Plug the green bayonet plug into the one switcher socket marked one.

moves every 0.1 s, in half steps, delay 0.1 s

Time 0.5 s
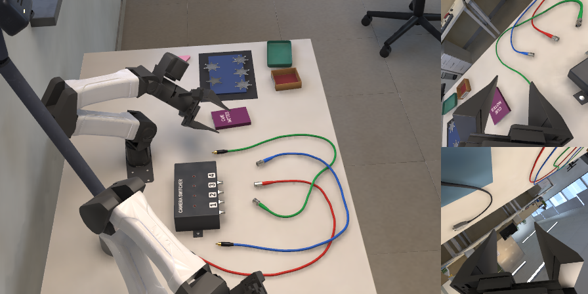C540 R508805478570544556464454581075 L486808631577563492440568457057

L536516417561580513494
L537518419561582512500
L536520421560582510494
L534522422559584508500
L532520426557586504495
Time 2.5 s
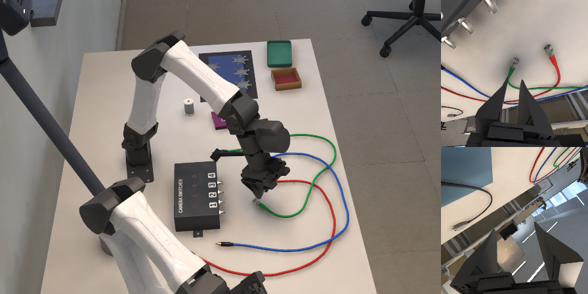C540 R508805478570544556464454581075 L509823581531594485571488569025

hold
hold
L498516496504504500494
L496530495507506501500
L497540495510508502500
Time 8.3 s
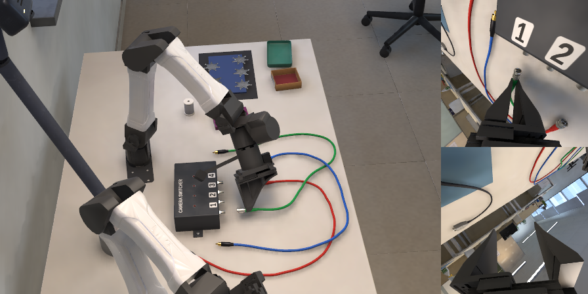C540 R508805478570544556464454581075 L499827571528579445498557582008

hold
hold
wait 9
L479498499506502495500
L461498496513506490500
L461498496
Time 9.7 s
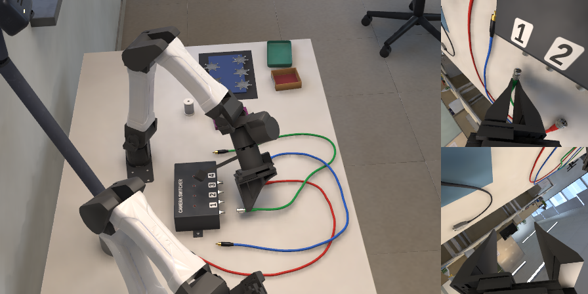C540 R508805478570544556464454581075 L498827571529580447499556583008

L470498496506504495500
hold
hold
L495498498
hold
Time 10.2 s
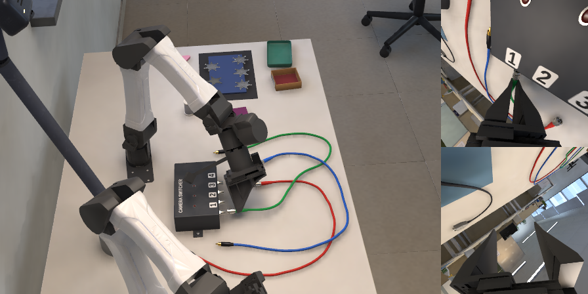C540 R508805478570544556464454581075 L493827571530581449503552585008

hold
hold
hold
hold
L494502501
L491506500
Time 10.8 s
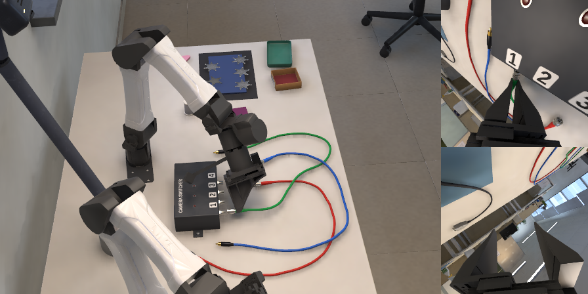C540 R508805478570544556464454581075 L493827571530581449504552585008

L489506501
L488502499
L487500500501500502500
L480502500500500504500
L465508501501502513500
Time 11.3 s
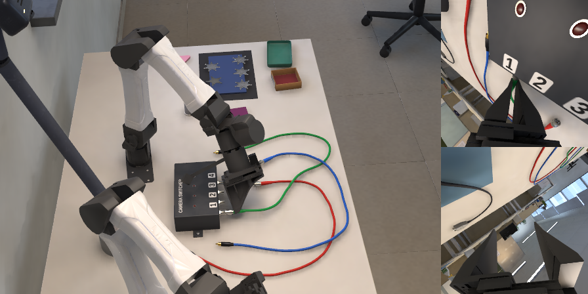C540 R508805478570544556464454581075 L492828571531581449504552585008

L455514503501504517500
L453514504502506519500
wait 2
L424520507503510530500
L391526511504514542500
L363532513506516555500
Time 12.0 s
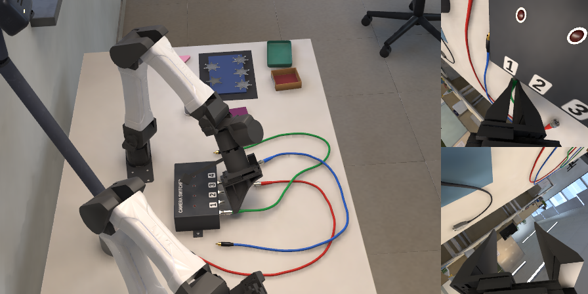C540 R508805478570544556464454581075 L490828570530581449503553585008

L336534517506520565500
L311536521509524575500
L286538529510526588500
L260536534511528601500
L238534540511530609500
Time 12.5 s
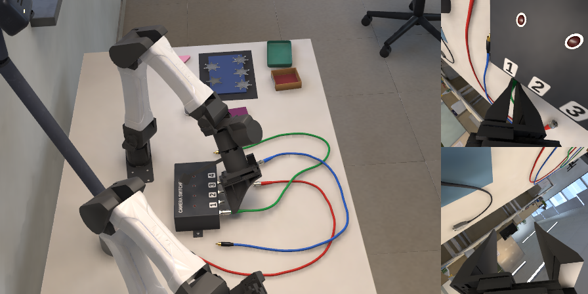C540 R508805478570544556464454581075 L488828570527581449501553585008

L239534542511530609500
L244534542513530609500
L272532536512528596500
L299536532510524584500
L328536525509522571500
L357534520507520558500
L388530515506516546500
L417524512504512533500
L449516508505508520500
L477508506503504507500
L506500504503500496500
L528492503500496487500
L518492501500498491500
L501496497501502497500
L500498500502502499500
L501498502
hold
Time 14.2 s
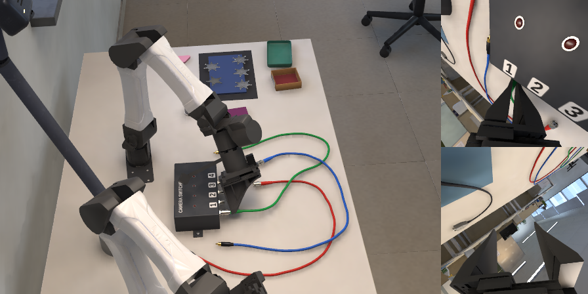C540 R508805478570544556464454581075 L490828571530580449503553585008

hold
L501498502502500499511
hold
L500498500
hold
L498484505510498498520
L496460515523494494500
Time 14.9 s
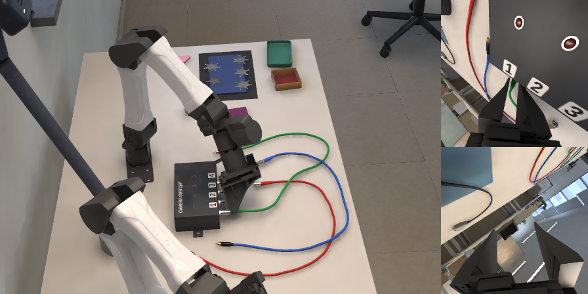C540 R508805478570544556464454581075 L490828571530581449503552585030

L493434519533490489527
L498414519539488489500
L497406517541488488514
L497402517542488487500
L495416513535490490500
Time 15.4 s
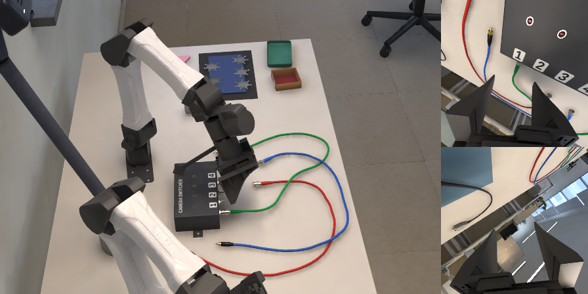C540 R508805478570544556464454581075 L489815574538588471500532595075

L497444508
hold
L498494501
L499498498502500499500
hold
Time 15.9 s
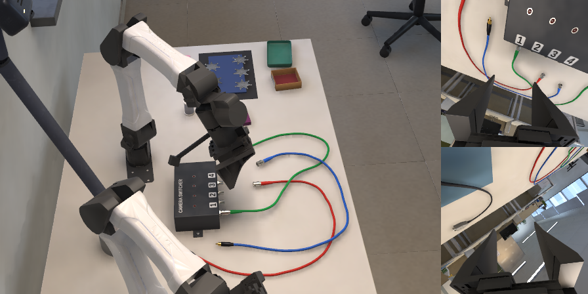C540 R508805478570544556464454581075 L489804576542589486497517598075

hold
hold
hold
hold
hold
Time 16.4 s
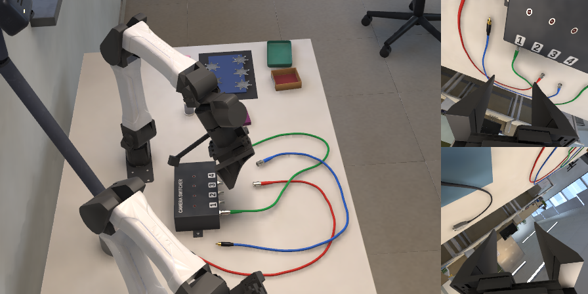C540 R508805478570544556464454581075 L488804576543589486497517599075

hold
hold
hold
hold
hold
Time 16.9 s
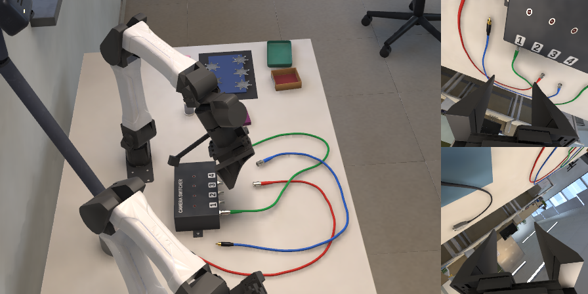C540 R508805478570544556464454581075 L488804576543589486497517599075

done
